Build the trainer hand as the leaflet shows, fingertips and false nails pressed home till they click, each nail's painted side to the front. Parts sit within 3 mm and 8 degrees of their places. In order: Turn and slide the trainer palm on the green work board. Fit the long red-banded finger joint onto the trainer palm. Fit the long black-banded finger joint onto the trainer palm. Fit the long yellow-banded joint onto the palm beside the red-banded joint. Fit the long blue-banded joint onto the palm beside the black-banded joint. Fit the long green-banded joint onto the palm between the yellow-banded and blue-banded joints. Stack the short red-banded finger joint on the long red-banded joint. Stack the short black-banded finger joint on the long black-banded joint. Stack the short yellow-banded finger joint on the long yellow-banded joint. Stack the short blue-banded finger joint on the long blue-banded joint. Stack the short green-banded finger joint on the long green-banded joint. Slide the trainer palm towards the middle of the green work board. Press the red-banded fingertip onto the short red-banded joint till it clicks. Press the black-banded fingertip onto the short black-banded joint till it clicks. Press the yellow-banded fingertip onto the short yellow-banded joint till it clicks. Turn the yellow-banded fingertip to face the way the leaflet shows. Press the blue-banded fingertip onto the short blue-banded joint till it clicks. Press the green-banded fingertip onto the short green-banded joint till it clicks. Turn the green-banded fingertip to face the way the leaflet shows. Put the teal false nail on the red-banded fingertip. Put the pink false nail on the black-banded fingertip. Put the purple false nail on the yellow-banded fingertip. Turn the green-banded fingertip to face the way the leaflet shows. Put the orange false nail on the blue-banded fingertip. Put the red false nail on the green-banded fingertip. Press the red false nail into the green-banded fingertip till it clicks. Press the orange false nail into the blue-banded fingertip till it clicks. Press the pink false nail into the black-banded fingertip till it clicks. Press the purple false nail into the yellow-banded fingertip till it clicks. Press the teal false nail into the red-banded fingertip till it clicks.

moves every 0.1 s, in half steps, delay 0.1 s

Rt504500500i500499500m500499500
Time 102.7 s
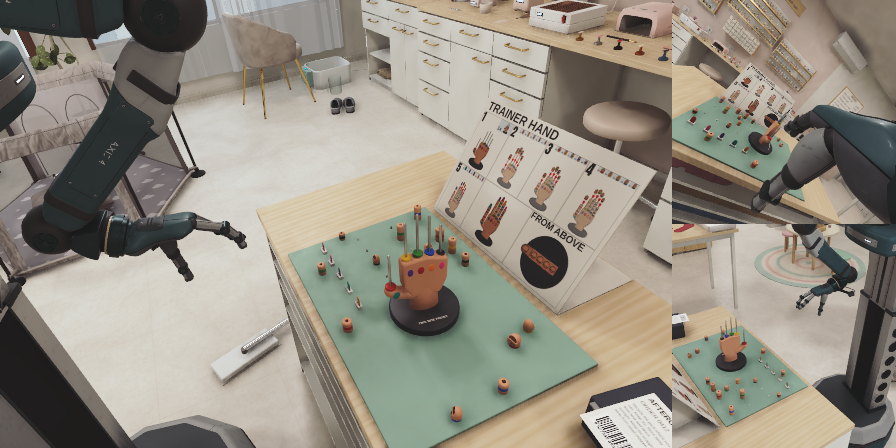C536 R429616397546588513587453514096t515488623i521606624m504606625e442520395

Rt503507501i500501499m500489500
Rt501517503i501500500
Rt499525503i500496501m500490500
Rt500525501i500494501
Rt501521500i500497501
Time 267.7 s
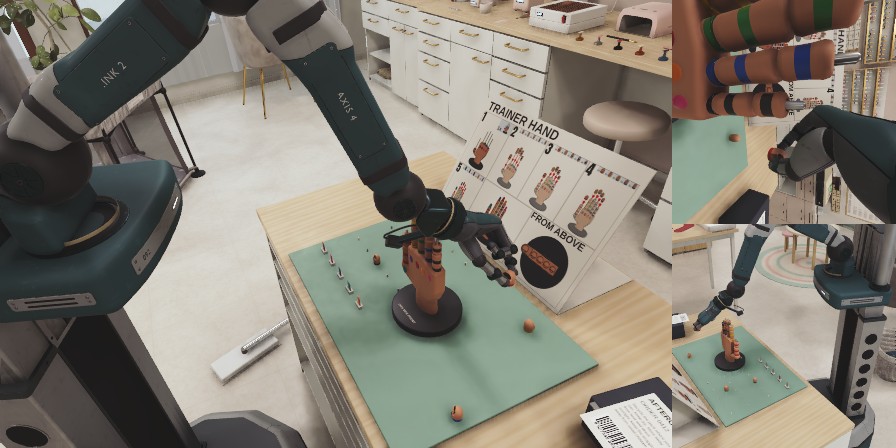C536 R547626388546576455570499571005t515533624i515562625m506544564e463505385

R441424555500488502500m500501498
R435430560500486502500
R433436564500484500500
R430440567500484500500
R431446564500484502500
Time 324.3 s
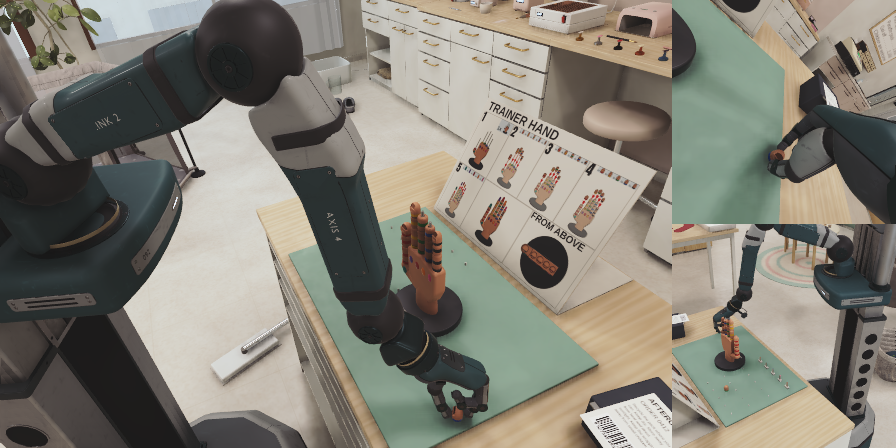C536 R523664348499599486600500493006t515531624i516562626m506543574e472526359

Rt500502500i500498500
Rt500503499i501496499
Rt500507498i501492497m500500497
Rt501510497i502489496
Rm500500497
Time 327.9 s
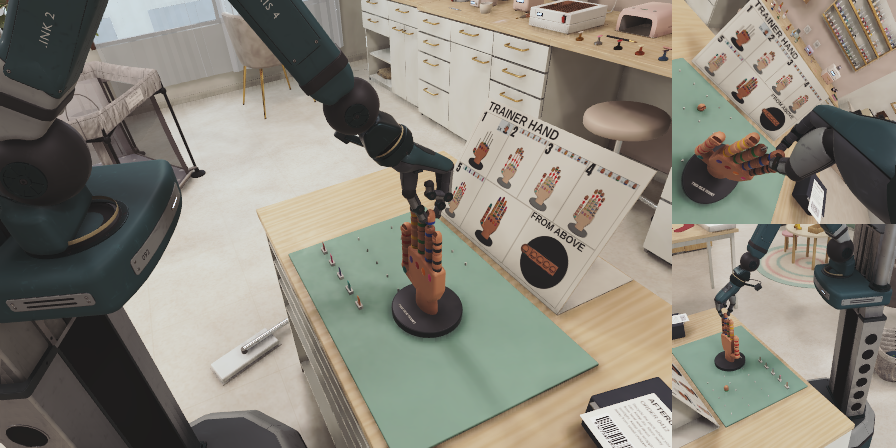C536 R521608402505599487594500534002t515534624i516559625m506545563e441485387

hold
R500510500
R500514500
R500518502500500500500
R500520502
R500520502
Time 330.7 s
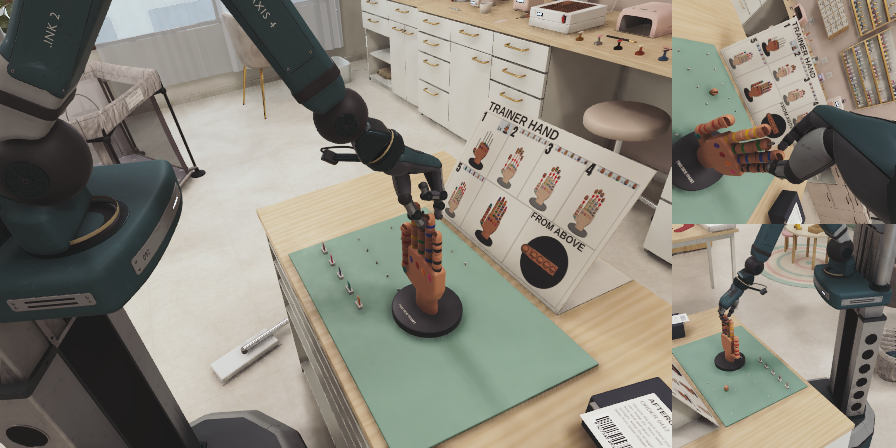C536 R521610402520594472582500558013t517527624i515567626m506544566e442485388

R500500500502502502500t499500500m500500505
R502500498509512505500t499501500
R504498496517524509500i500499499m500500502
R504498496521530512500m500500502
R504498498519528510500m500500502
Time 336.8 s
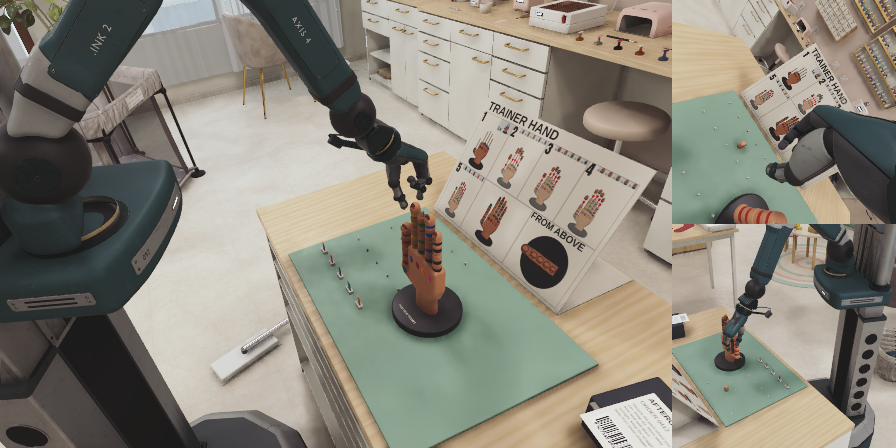C536 R520628440508599488581501559015t515526624i516567625m506544574e455502407

R533594535502498498500
R533592533502498498500
R529578528
R522560520
R513532511
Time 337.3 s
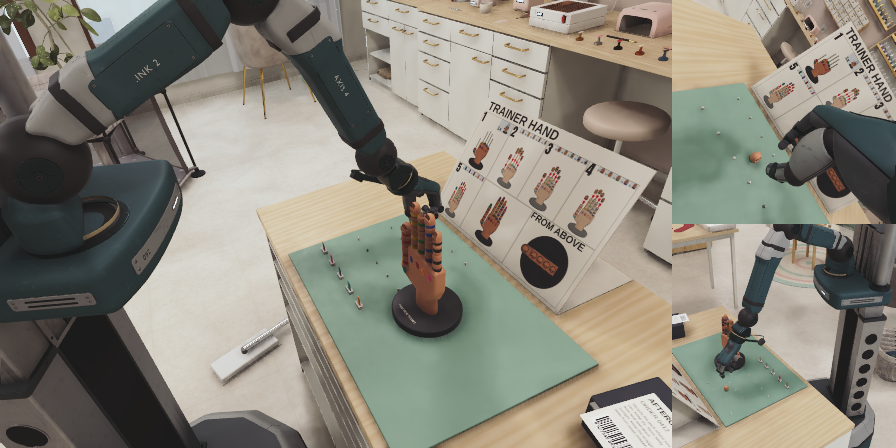C536 R528650448508599489580501560015t515526624i516567625m506544574e464523414

R504512504
hold
R498500500500500500500
hold
hold
R500522498
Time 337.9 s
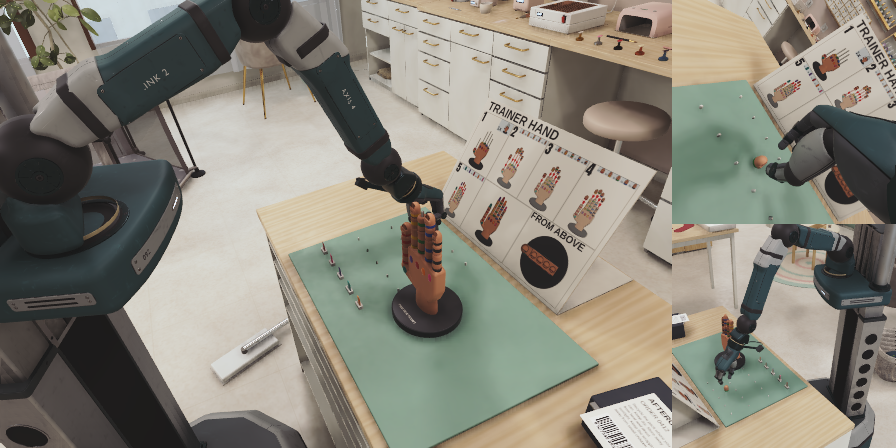C536 R529653449508599489580500560015t515526624i516567625m506544574e465524414

R500544498
R500552498
R500544500
R500528500
hold
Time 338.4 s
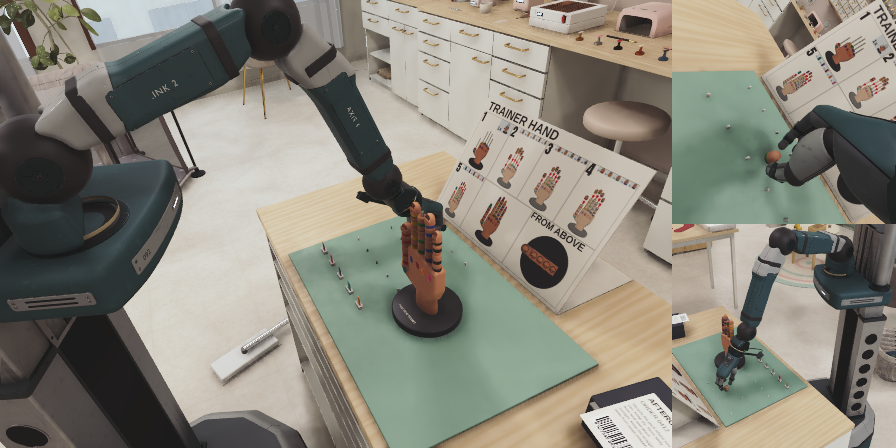C536 R529663449508599489580500560015t515526624i516567625m506544574e468533416

hold
hold
hold
Rt500505500i500495500
hold
Rt500505500i500495500
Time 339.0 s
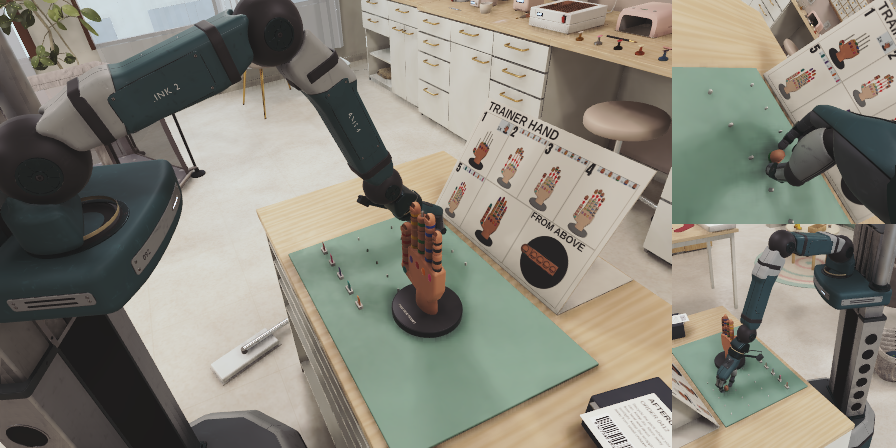C536 R529664449508599489580500560012t516527624i516565626m506544574e468533416

Rt499505500i500495500
Ri500495500
Rt499500500i500499500
Rt501504498i501496498m500500499
Rt501508497i501492497m500500497
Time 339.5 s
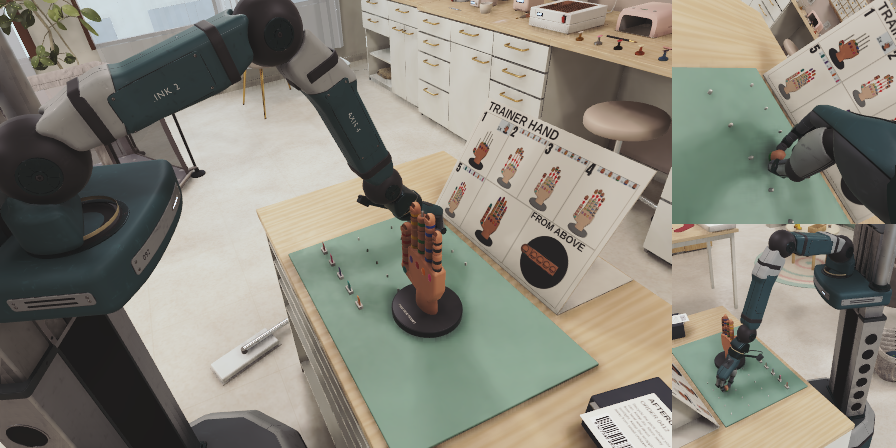C536 R529664449508599489580500560007t515531625i516561626m506544574e468533416

R500496500t502511497i501490497
R500480500m500500497
R500458498m500500497
R497430494m500500497
R497408490m500500497
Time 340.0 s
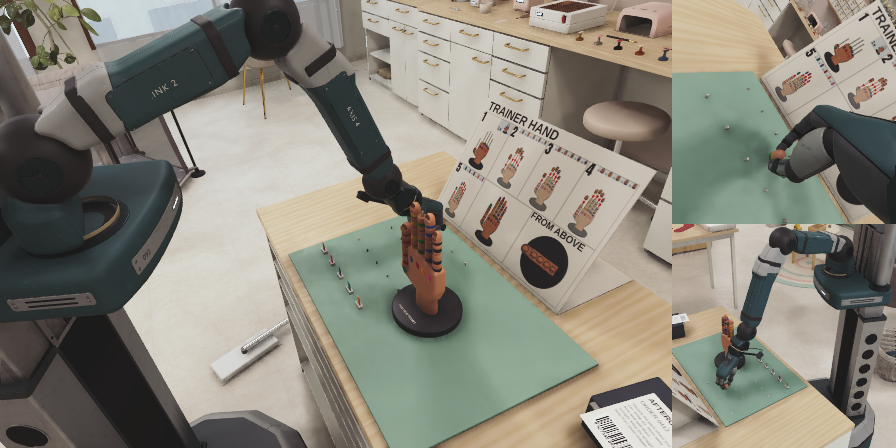C536 R529658449509599489580500560005t515532624i516560625m506544570e466526415

R496400480500502500500
R493398468500504500500m500500497
R490400461500506502500
R490400455500508502500
R490402453500508502500m500500497
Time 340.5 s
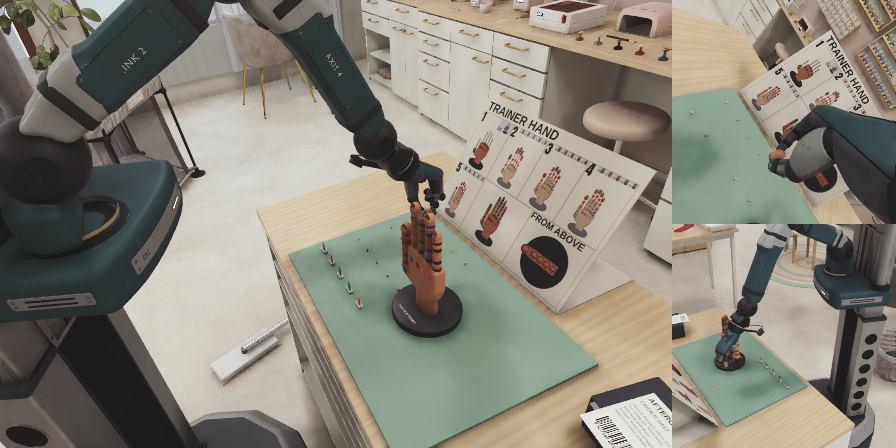C536 R527632442509599489582499557005t515532624i516560625m506544566e456504407

R490404451498508500500
R489406445498508500500
R488410437498510502500m500501498
R485424425500514502500
R483440417500516500500
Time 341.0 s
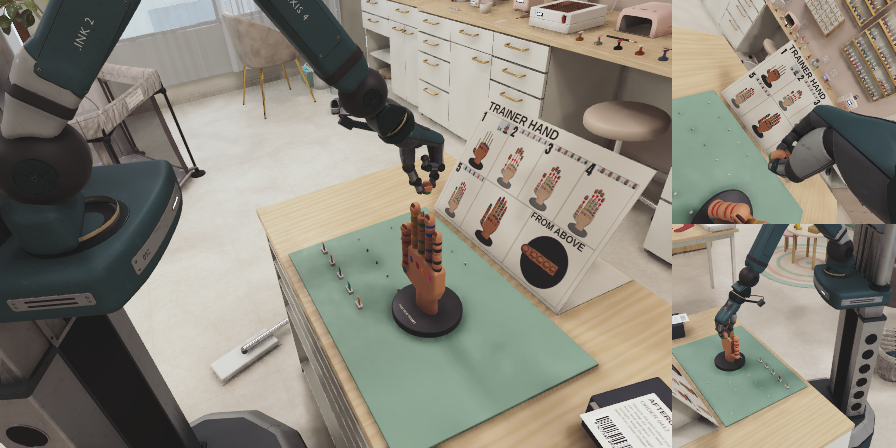C536 R524608428508599488586500551005t515532624i516560625m506545563e442487396

R482466411500516500500
R482486411498516502500
R488504429498512502500
R492510453498508500500
R496510476500504500500
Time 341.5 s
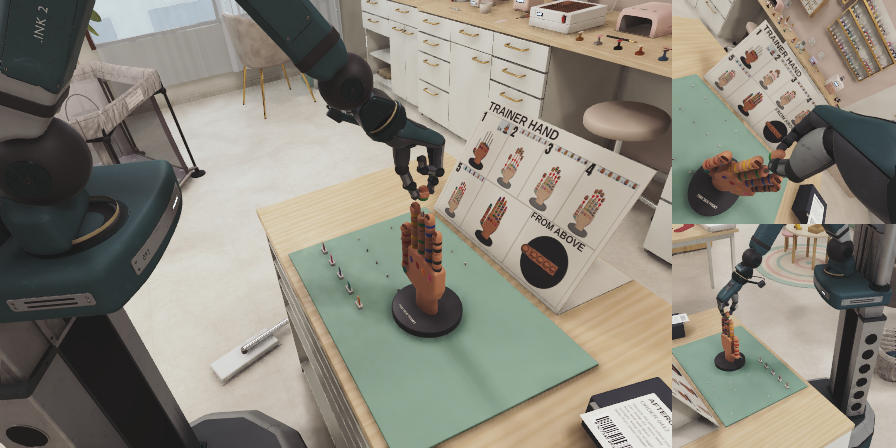C536 R520602409506599487592500539005t515532624i516560625m506545563e437482388

hold
hold
hold
hold
R500506500t501512497i502488496m500500501
R498512502t503521492i504480491
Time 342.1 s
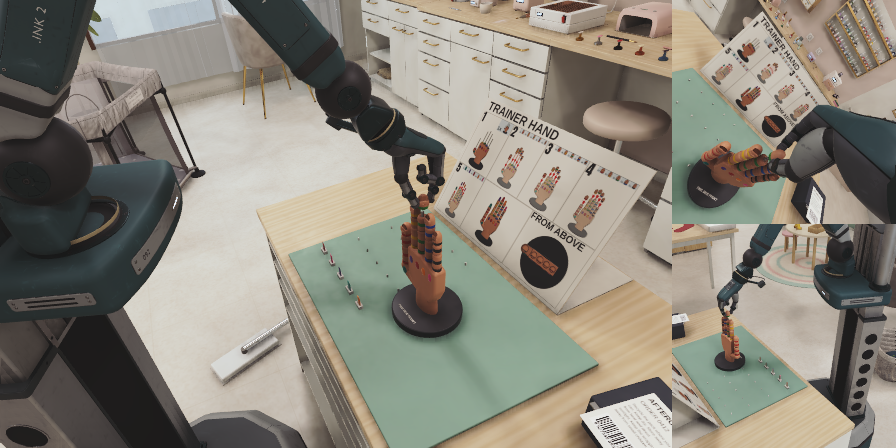C536 R519603407506599487592500538005t515532624i516560625m506545563e437482388

R498514502t503526489i505474488
R498514502t503527489
Rt503527489i504474488
Rt504527489m500500499
hold
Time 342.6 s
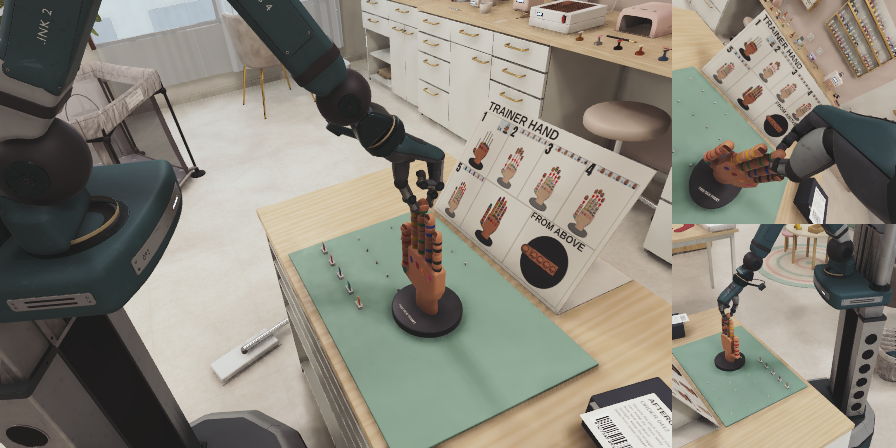C536 R519606407506599487592500538004t515533624i516559625m506545563e439483388

hold
R500508498
R500514500
R500518500
R498520500
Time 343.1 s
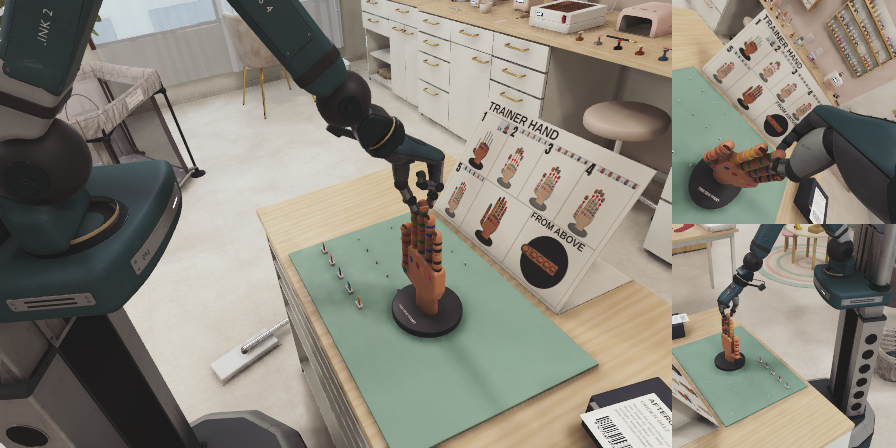C536 R519607407506599487592499538004t515533624i516559625m506545563e440484388

hold
R500512500
hold
hold
R500512498
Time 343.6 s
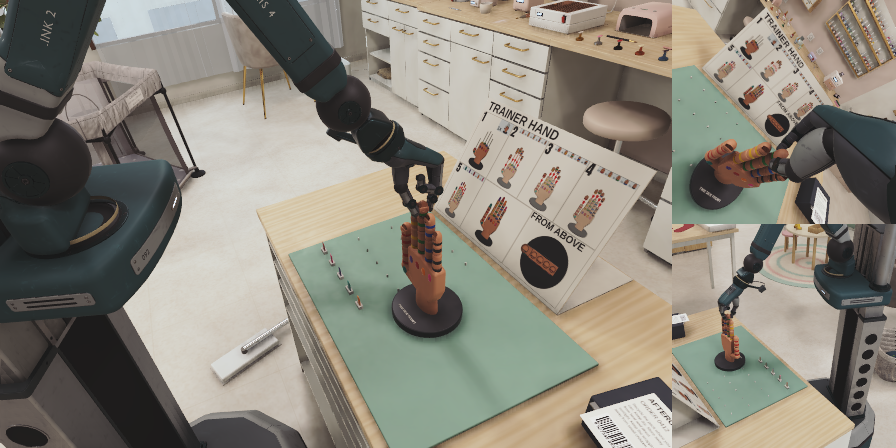C536 R519608407506599487592499538004t515533624i516559625m506545563e440484389

R500514498
hold
R500514500
hold
hold
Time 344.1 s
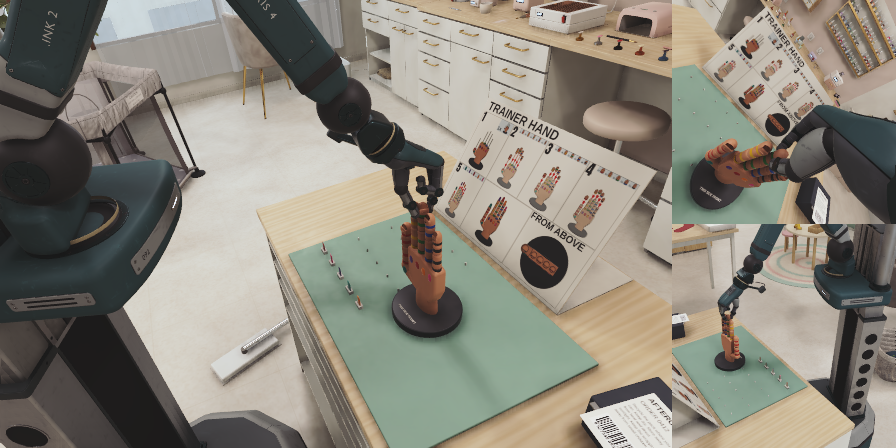C536 R519609407506599487592499538004t515533624i516559625m506545563e441485389

hold
R502498498502504502500t504523491i504477491
R502488496504508504500t504521492i503480492
R501488494512518505500t504519493i503481492
R501492494520530504500t503518494i503482493
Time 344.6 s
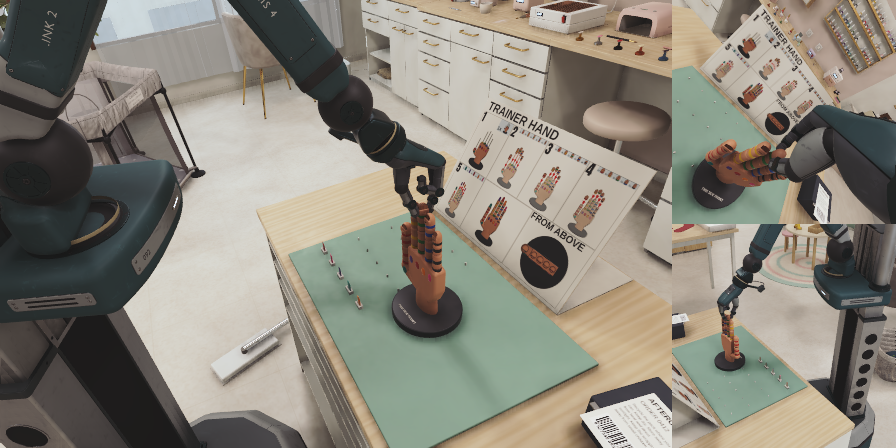C536 R519608407503600491595500532004t516533624i515560625m506545562e440484388

R501496494527538506500t502517494i503483493
R499496494529542505500i503483494
R499496494532544503500t502516495i502484494
R497498492532546499500
R497498492532544497500
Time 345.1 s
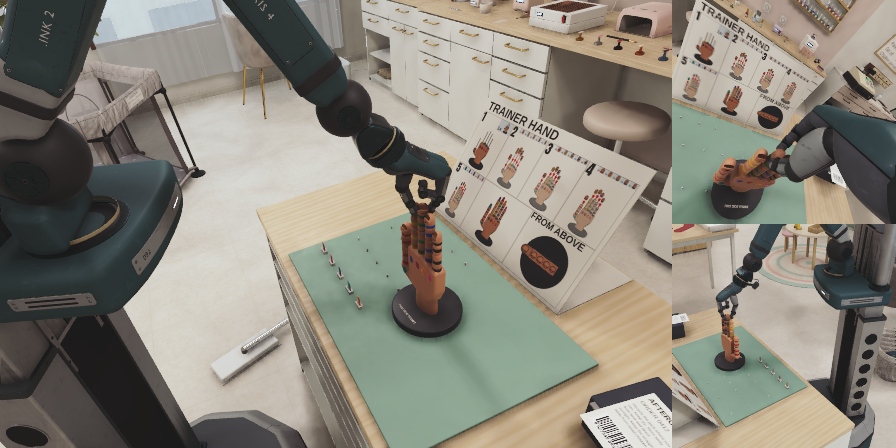C536 R519608406501599517600500495005t516533624i516560625m506545562e440484387

R497498494532540495500
R498500496526532494500
R498500496520522494500i503485495
R498498498510512497500
hold
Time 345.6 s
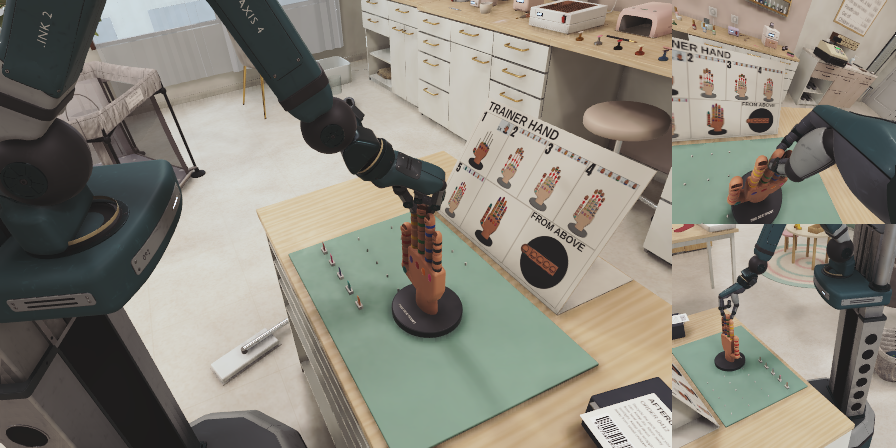C536 R519608406511593535595500470004t515533624i516560626m506545562e441484386

hold
R500500500500500500500t502511497i501488496
Rt500504499i500496499
Rt500499500i500501500
Rt500497500i500503500
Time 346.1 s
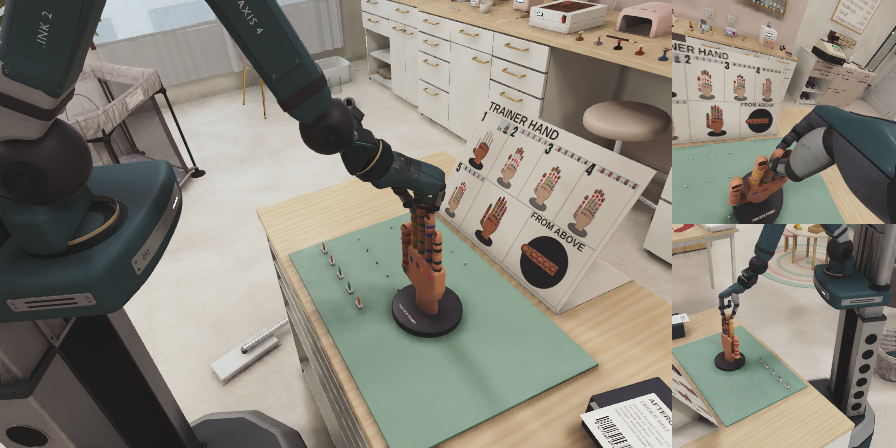C536 R519608406511593536595500470006t515532624i516561626m506545562e441484386

R500500500t500495500i500505500
Rt500494500i499506500m500499505
Rt500496500i499504500m500499504
Rt500499500m500498508
R500500500498498500500m500498505
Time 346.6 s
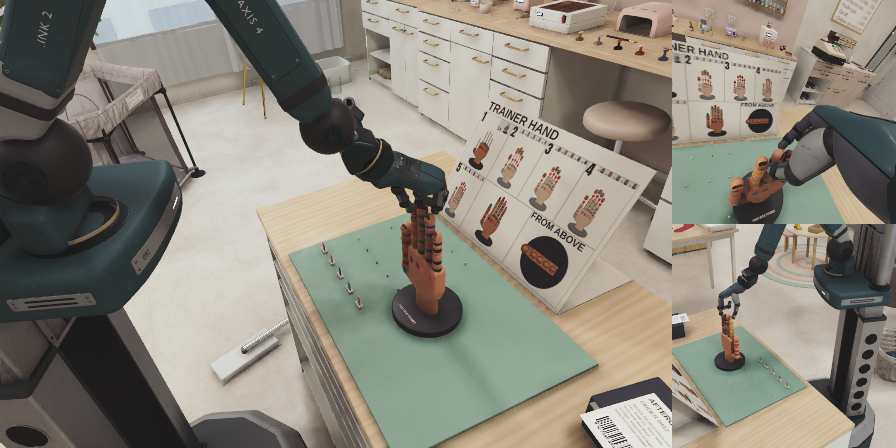C536 R519608406511593536595500470014t515526624i515568626m506544567e441484386

R502500502488486503500m500498504
R502498504476472506500m500500502
R503496506462454505500m500500502
R503496508454440504500
R501498510452434498500m500501502
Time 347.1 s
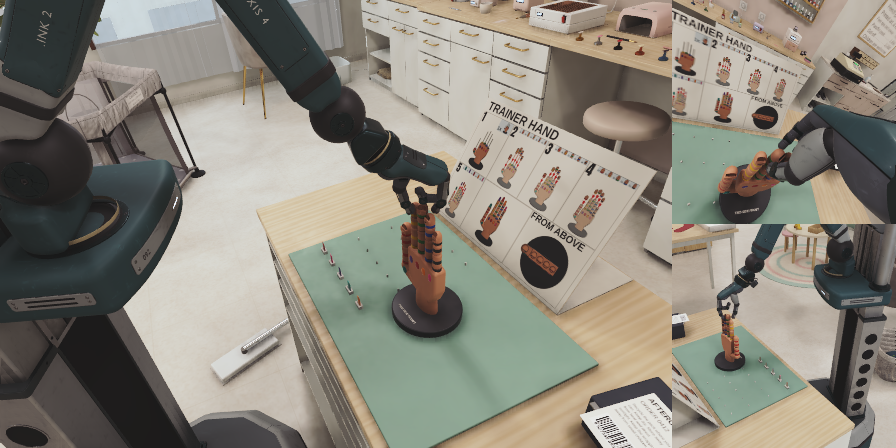C536 R519607406501599513600499500013t515527624i515568626m507542572e440484387

R499500510455436494500
R499500506463448493500
R498500504475462494500m500501501
R498500504488480495500
hold
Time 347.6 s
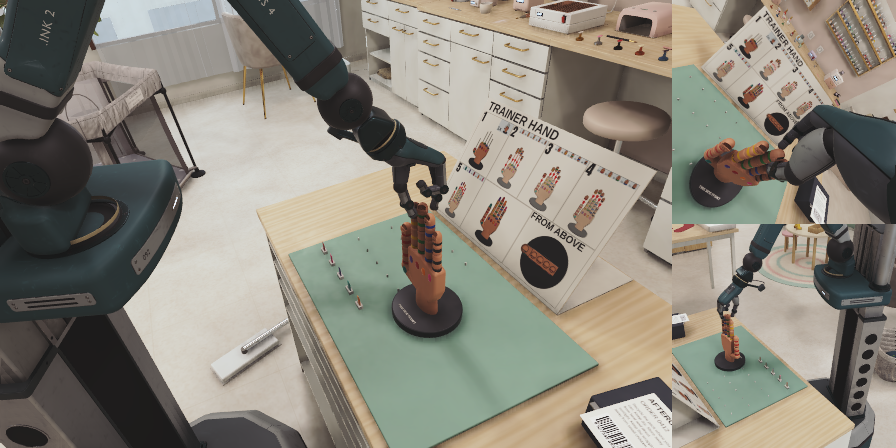C536 R519607407506599486592500540013t515527624i515568626m507543574e440484388

hold
R500500500500500500500
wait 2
Rt500505500i500493500
hold
Ri500493499
Rt500499500i501493500
